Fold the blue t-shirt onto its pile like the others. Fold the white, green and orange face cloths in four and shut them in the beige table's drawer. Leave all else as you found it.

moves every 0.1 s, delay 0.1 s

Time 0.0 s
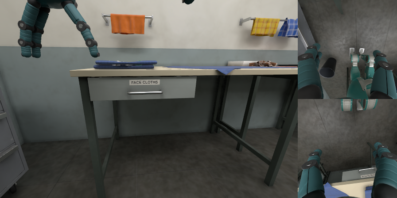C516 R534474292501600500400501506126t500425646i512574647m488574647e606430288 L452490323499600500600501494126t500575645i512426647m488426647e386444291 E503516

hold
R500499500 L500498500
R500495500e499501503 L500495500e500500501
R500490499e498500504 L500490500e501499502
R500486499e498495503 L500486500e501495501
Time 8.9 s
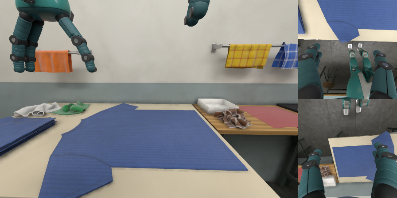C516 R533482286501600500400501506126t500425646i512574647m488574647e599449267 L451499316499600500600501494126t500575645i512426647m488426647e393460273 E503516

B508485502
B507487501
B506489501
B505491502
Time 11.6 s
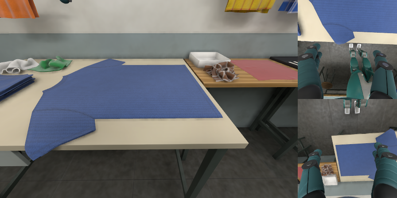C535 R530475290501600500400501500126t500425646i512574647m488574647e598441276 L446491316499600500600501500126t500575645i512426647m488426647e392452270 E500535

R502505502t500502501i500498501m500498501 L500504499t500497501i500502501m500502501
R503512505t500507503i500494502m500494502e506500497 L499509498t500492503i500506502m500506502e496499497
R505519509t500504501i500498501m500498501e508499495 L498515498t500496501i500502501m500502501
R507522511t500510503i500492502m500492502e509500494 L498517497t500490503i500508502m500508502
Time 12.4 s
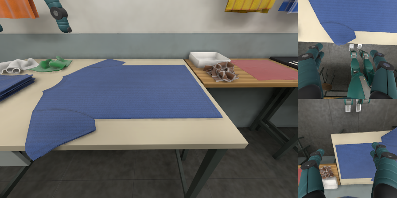C535 R534489296501600500400501500120t500431646i512568648m488568648e603444274 L445502314499600500600501500120t500568646i512431648m488431648e389455268 E500535

R508524511t500504499i500497499m500497499 L497519496t500496499i500503499m500503499
R507525511t500504499i500497499m500497499 L498520496t500496500i500504500m500504500
R507525511t500503500i500496500m500496500 L498520497t500497500i500504500m500504500
R507525511t500507500i500495500m500495500 L498520497t500494500i500505500m500505500
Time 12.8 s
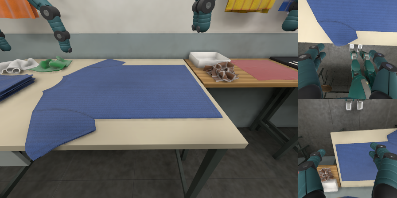C535 R537500301501600500400501500111t500435645i512564647m488564647e605451274 L444511312499600500600501499111t500564645i512436647m488436647e387459266 E500535

R508524512t500503500i500495500m500495500 L497519496t500497500i500504500m500504500
R507524512t500506500i500495500m500495500 L497519496t500494500i500504500m500504500
R507524511t500507500i500495500m500495500 L498520496500499499500t500493500i500505500m500505500
R507525511t500506500i500495500m500495500 L498520497t500495500
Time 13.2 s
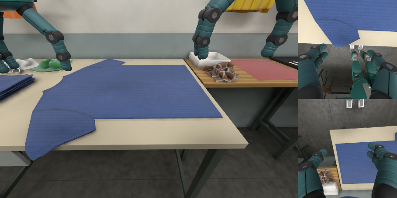C535 R541511306501600499400501500100t500441645i512558647m488558647e606457274 L443520310499600500600501500100t500559646i512442647m488442647e385463265 E500535

R507525511t500507500i500495500m500495500 L497520496t500494500i500505500m500505500
R507525511t500504500i500495500m500495500e503509499 L497519496i500505500m500505500
R507525511t500506500i500495500m500495500 L498520496t500494500i500505500m500505500
R507524511501500501500t500504500i500495500m500495500 L498520497t500493500i500505500m500505500
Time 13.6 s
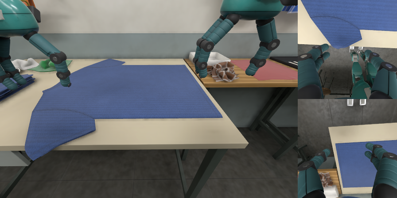C535 R544522311501600499400501500087t500448645i512552647m488552647e607462274 L442528309500600499600500500088t500552646i512447647m488447647e384467263 E500535

R507524511t500506500i500495500m500495500 L498519497t500494500i500505500m500505500
R508524512t500504500i500495500m500495500 L498519496t500493500i500505500m500505500
R507525511t500506500i500495500m500495500 L498520496i500505500m500505500
R507525511t500504500i500495500m500495500 L497520496t500498500i500505500m500505500
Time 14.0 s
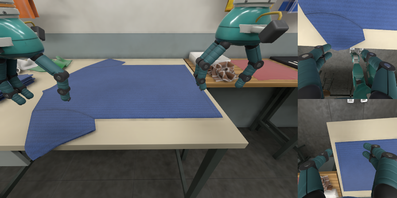C535 R547533316500600500400500500075t500454645i512546647m488546647e607467273 L441537307500600499600500500075t500544646i512453647m488453647e383471262 E500535

R507525511t500506500i500495500m500495500 L497520496t500496500i500505500m500505500
R508524511t500504500i500495500m500495500 L498519496t500497500i500505500m500505500
R508524511t500504500i500495500m500495500 L498519497t500496500i500505500m500505500
R507524511t500505500i500495500m500495500 L498519497t500495500i500505500m500505500
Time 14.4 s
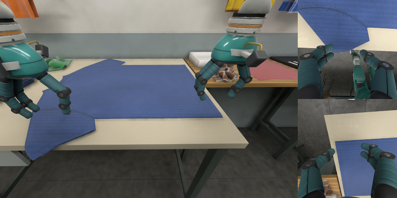C535 R550544321500600500400500500064t500460646i512541647m488541647e606473273 L440546305500600499600500500065t500541646i512458647m488458647e382475260 E500535

R505521510t500505500i500495500m500495500 L498517497t500495500i500505500m500505500
R505516508t500505500i500495500m500495500 L498512498t500495500i500505500m500505500
R504511505t500502500i500498500m500498500 L499509498i500505500m500505500
R502508503t500510498i500492499m500492499 L500507498t500493499i500505499m500505499
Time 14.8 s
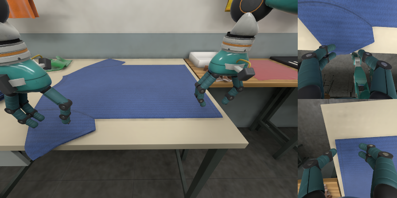C535 R553552325500600500400500500053t500465646i512535647m488535647e604478274 L439552304500600500600500500054t500535646i512464647m488464647e382478259 E500535

R501504502t500503500i500498500m500498500 Lt500499500i500502500m500502500
Rt500509498i500493499m500493499 Li500501500m500501500
Rt500496501i500501501m500501501
hold
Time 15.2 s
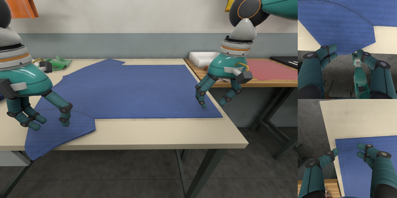C535 R553554326500600500400500500042t500472644i512530646m488530646e604479274 L439554304500600500600500500049t500533645i512467646m488467646e382479259 E500535

hold
R500502500 L499502500
R500505500 L499505500
R499508501 L499509500
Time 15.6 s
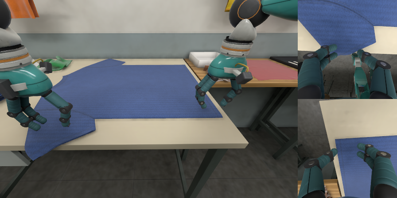C535 R553554326500600500400500500049t500467646i512532647m488532647e604479274 L439554304500600500600500500050t500534646i512467646m488467646e382479259 E500535

R499510501 L499510500
R499511501 L499510500
R499510501 L499510500
R500509501 L499509500
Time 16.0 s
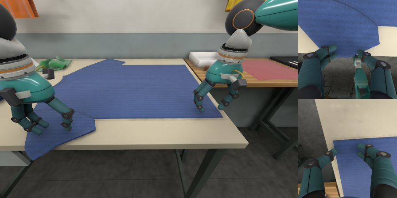C535 R553559326500600500400500500049t500466646i512532647m488532647e603481274 L438559304500600499600500500050t500534646i512467646m488467646e382481259 E500535

R500507501e498500501 L499507501
R499505500 L500505500
R499503500 L500504500
R500502500
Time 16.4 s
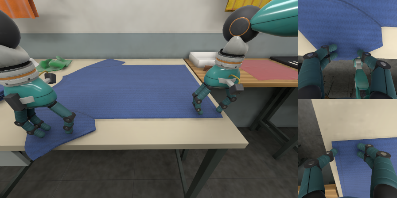C535 R553561326500600500400500500049t500466646i512532647m488532647e602482274 L438561304500600500600500500050t500534646i512467646m488467646e382483259 E500535

hold
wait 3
R500502500 L500502500
R500504500 L500503500
L500503500
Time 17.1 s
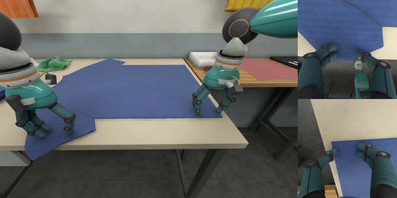C535 R553562326500600500400500500049t500466646i512532647m488532647e602483274 L438562304500600500600500500050t500534646i512467646m488467646e383483259 E500535

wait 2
Rt500499500i500501499m500501499
hold
R500502500500499501500 L500502500
R501502500500499502500i500501500m500501500 L500503500
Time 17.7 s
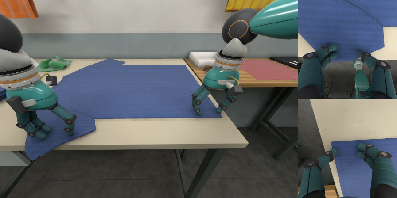C535 R553562327500600500400500500049t500466645i512533646m488533646e601483274 L438563304500600500600500500050t500534646i512467646m488467646e383484259 E500535

L500503500
hold
R500503500
hold
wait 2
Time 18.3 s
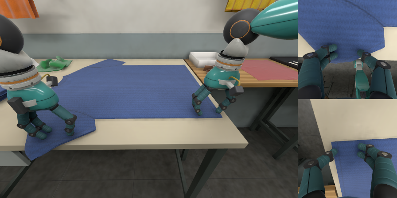C535 R553562327499600500400499499050t500466645i512533646m488533646e602483274 L438563304499600500600501500050t500534646i512467646m488467646e383484259 E500535

Lt500501500
Li500499501m500499501
Lt500499500i500500501m500500501
R499502500t500507499i500495500m500495500 Lt500493499i500504500m500504500
Rt500515497i500489498m500489498 Lt500486497i500510498m500510498
R498502500t500525493i500481496m500481496 Lt500477493i500518496m500518496
R497502500t500527490i500478494m500478494 Lt500475491i500521495m500521495
Rt500518494m500483496 Lt500483494
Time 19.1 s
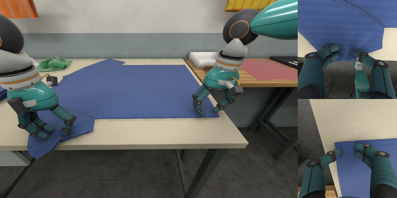C535 R552563327499600500400499499028t500479643i512524645m488524645e602483274 L438563304499600500600501500029t500521643i512475645m488476645e383484259 E500535

R499500500t500508498i500491498m500491498 Lt500493499i500508499m500508499
R499500500t500496503i500500501m500500501 Lt500504503i500499501m500499501
R498501500t500488506i500507504m500507503 Lt500512506i500492504m500492504
R498501500t500483507i500511504m500511504 Lt500516506i500489504m500489504
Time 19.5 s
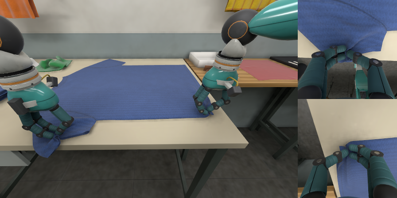C535 R551563327498600500400498499001t500494638i512511642m488511642e601483274 L438564304500600500600500500002t500507639i512489642m488489642e383484259 E500535

R498501499t500486506i500509504m500508504 Lt500511505i500493503m500493503
R498501499t500490504i500506503 Li500495502m500495502
R498502500t500495502i500503501m500502501
R498502500t500506499i500495499m500495499 Lt500494498i500504499m500504499
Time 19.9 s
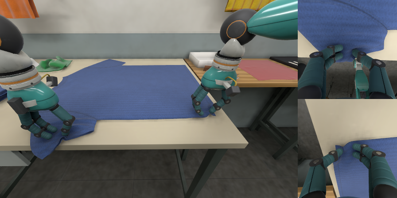C535 R550562327498600500400498499024t500480645i512521647m488520646e601483275 L438563304500600500600500500023t500521645i512481646m488481646e383484259 E500535

Rt500515495i500488496m500489496 L500502500500500500500t500486495i500511497m500511497
R498503500t500524489i500481493m500482493 Lt500477490i500518494m500518494
R497502500500500500500t500524488i500479492m500480492 Lt500477489i500518493m500518493
R498500500 Lt500483491i500515494m500515494
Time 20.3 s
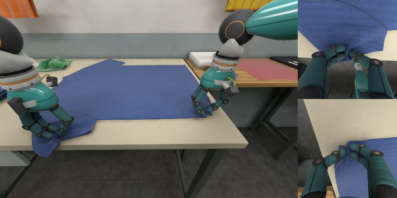C535 R550563326498600500400498499003t500492641i512512644m488511643e600484275 L438564304500600500600500500002t500509641i512490643m488490643e383484259 E500535

R498500500t500514493i500487495m500487495 Lt500485492i500513495m500514495
R498500500t500514493i500487495m500488495
R498500500t500515493m500487495 Lt500483491i500514494m500515494
R497501500t500516491i500486493m500486494 Lt500482490i500515493m500515493
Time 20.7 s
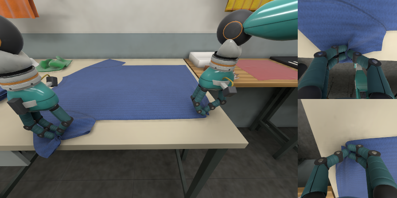C535 R549563327499600500400499500000t500495640i512508643m488508643e600484275 L438564304500600500600500500000t500508641i512491644m488491644e383484259 E500535

Rt500517491i500485493m500485494 Lt500481490m500516493
R498501500 Li500516493
Ri500484493m500485493 Lt500482490
R499501499t500518490m500484493 Li500516493m500516493
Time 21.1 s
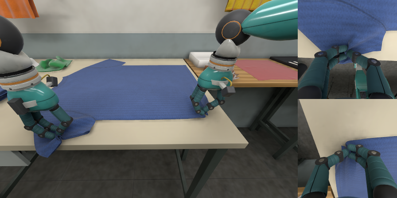C535 R548563327499600500400499500000t500495641i512508644m488507644e599484276 L438564304500600500600500500000t500506641i512492644m488493644e383484259 E500535

Ri500483492 Lt500481489m500516492
R500501500
Rt500519489m500483492 Li500516492m500516492
Ri500483492
hold
hold
Ri500482491
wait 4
R500500500500500499500 L499499500
R500498500 L499497500
